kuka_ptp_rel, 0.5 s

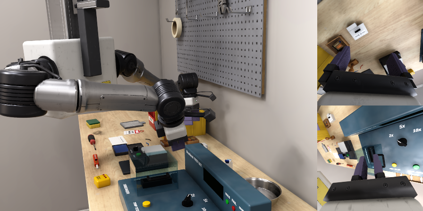R joints 93 36 -101 95 -60 63 5, 522 -83 229, -20 49 -85, 65 -58 -49, 19. L joints -12 61 8 140 -115 100 55, 310 363 150, 13 -8 -99, 23 -97 11, 94. Torso joints 433. Base. Camera 989 -787 537, -58 78 -23, 81 59 -5

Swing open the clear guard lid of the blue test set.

R: PTP_REL {A1 -4.82, A2 9.60, A3 -3.12, A4 8.57, A5 -6.96, A6 -9.55, A7 -5.19}
L: PTP_REL {A1 0.32, A2 0.15, A3 0.09, A4 0.01, A5 0.36, A6 0.19, A7 0.11}
SET_torso({t1 -1.9})
